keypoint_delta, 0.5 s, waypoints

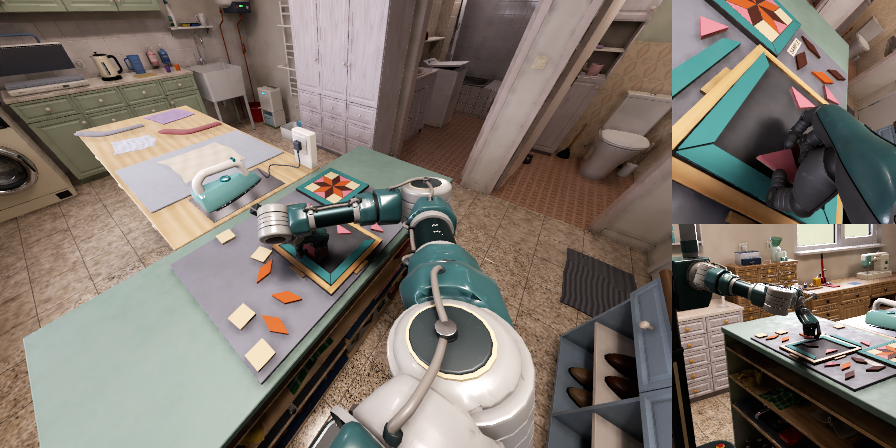R -75 528 433, 1 100 0, 64 -1 77, 16, tips 17 25 107, 18 67 108, 6 45 63, -11 43 56, -22 42 51. Base. Head -48 44. Camera 574, 0 70 72, 100 0 0

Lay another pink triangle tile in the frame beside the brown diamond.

R504508495509500511489501488t500506498i501494498m500500500r500500500l501499500 B500500500
